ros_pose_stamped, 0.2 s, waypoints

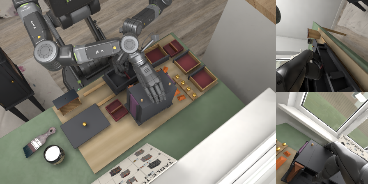R 651 2 978, 20 4 -98, 98 -4 20, 96, tips 14 -11 123, 20 109 123, 2 105 126, -14 106 121, -28 100 104. L 454 -14 844, 56 -5 -83, 6 100 -2, 0, tips 16 -39 123, 23 -55 125, 6 -54 125, -10 -41 58, -20 -38 54. Base. Camera 967 -324 1887, -34 26 -90, 59 81 1
right_pose: {position: {x: 0.6509, y: 0.0015, z: 0.9779}, orientation: {x: 0.717, y: 0.689, z: 0.089, w: 0.055}}
right_gripper: {position: 0.0960}
right_thumb: {thumb_x: 0.0137, thumb_y: -0.0108, thumb_z: 0.1228}
right_index: {index_x: 0.0200, index_y: 0.1091, index_z: 0.1228}
right_middle: {middle_x: 0.0023, middle_y: 0.1052, middle_z: 0.1256}
right_ring: {ring_x: -0.0137, ring_y: 0.1062, ring_z: 0.1210}
right_little: {little_x: -0.0281, little_y: 0.1003, little_z: 0.1044}
left_pose: {position: {x: 0.4540, y: -0.0145, z: 0.8442}, orientation: {x: 0.027, y: 0.955, z: -0.019, w: 0.295}}
left_gripper: {position: 0.0002}
left_thumb: {thumb_x: 0.0157, thumb_y: -0.0391, thumb_z: 0.1234}
left_index: {index_x: 0.0228, index_y: -0.0546, index_z: 0.1252}
left_middle: {middle_x: 0.0064, middle_y: -0.0540, middle_z: 0.1246}
left_ring: {ring_x: -0.0097, ring_y: -0.0408, ring_z: 0.0577}
left_little: {little_x: -0.0202, little_y: -0.0380, little_z: 0.0539}
base: {forward: 0.0000, left: 0.0000, turn_left: 0.000}

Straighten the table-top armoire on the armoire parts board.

right_pose: {position: {x: 0.6481, y: 0.0076, z: 0.9742}, orientation: {x: 0.713, y: 0.693, z: 0.086, w: 0.054}}
right_gripper: {position: 0.0878}
right_thumb: {thumb_x: 0.0173, thumb_y: 0.0142, thumb_z: 0.1269}
right_index: {index_x: 0.0201, index_y: 0.0864, index_z: 0.1285}
right_middle: {middle_x: 0.0041, middle_y: 0.0926, middle_z: 0.1264}
right_ring: {ring_x: -0.0125, ring_y: 0.0962, ring_z: 0.1231}
right_little: {little_x: -0.0282, little_y: 0.1011, little_z: 0.1043}
left_pose: {position: {x: 0.4541, y: -0.0137, z: 0.8451}, orientation: {x: 0.028, y: 0.954, z: -0.017, w: 0.298}}
left_thumb: {thumb_x: 0.0182, thumb_y: -0.0641, thumb_z: 0.1119}
left_index: {index_x: 0.0206, index_y: -0.0422, index_z: 0.1191}
left_middle: {middle_x: 0.0051, middle_y: -0.0424, middle_z: 0.1186}
left_ring: {ring_x: -0.0099, ring_y: -0.0402, ring_z: 0.0581}
left_little: {little_x: -0.0194, little_y: -0.0384, little_z: 0.0539}
base: {forward: 0.0000, left: 0.0002, turn_left: 0.000}
